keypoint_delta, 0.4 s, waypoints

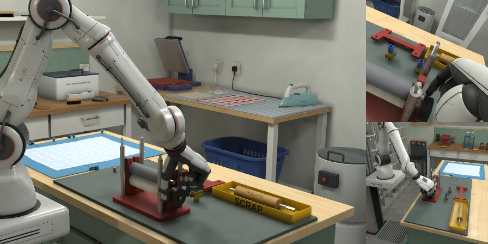R -11 567 1610, -22 96 17, 74 5 67, 43, tips 21 23 176, 21 112 178, 9 63 96, -15 59 84, -31 57 76. Base. Camera 660, 0 21 98, 100 -1 0

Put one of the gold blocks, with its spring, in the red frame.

R500498500502500502496499496t500499500i500500500m500499508r500499508l501499506 B500500500
